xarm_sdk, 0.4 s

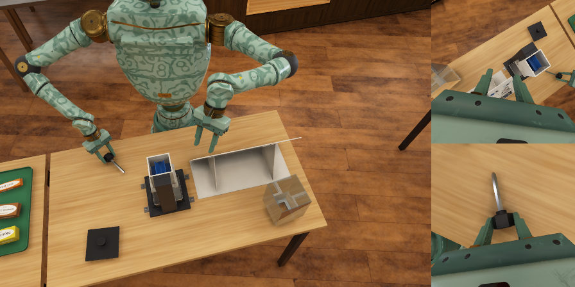R 371 -250 825, 26 31 -91, 77 -64 1, 43. L 531 196 1191, 40 -23 -89, -49 -87 0, 45. Base. Camera 1125 244 2109, -55 -1 -84, -3 100 1
right.set_servo_cartesian([371.2, -250.1, 824.6, 179.6, -23.9, 50.3])
right.set_gripper_position(329)
left.set_servo_cartesian([531.4, 196.4, 1190.8, -179.8, -27.7, -29.7])
left.set_gripper_position(344)
base.move(0.0, 0.0, 0.0)

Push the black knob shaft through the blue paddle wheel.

right.set_servo_cartesian([375.9, -205.8, 878.5, 179.8, -25.5, 44.2])
right.set_gripper_position(253)
left.set_servo_cartesian([531.4, 196.7, 1190.8, -179.8, -27.7, -29.7])
base.move(0.1, 0.0, 0.0)
